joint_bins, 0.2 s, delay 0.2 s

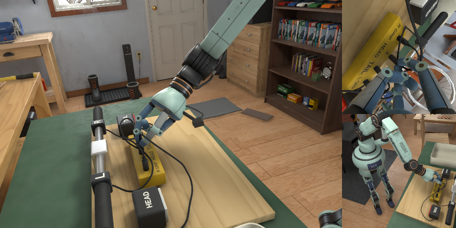R joints -11 45 89 95 33 -125, 646 270 101, 45 66 -61, 39 47 79, 14, tips 0 28 103, 8 0 144, -9 1 144. Torso joints 288. Base. Camera 383 753 440, 32 -84 -45, -95 -31 -8

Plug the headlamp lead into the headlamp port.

128 130 127 129 128 126 0 128 128 128 128 128 128 128 128 128 128 128 128 128
